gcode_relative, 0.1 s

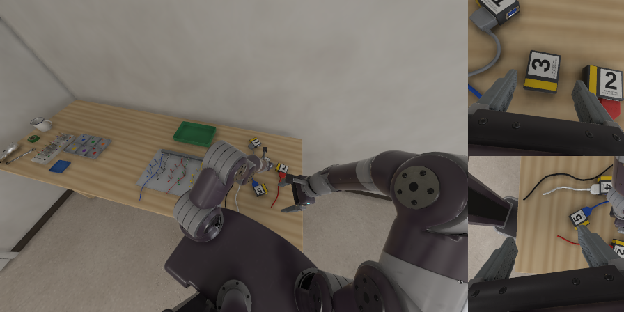R 303 -17 1115, -14 40 -90, 86 50 9, 94. L 587 152 860, 65 6 -75, 10 -100 0, 86. Base. Camera 5 37 1720, 50 30 -82, 51 -86 0

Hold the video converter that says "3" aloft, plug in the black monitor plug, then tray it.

T2 G91 G1 X1.7 Y1.3 Z-9.3 A0.0 B0.1 C0.5 S86.0
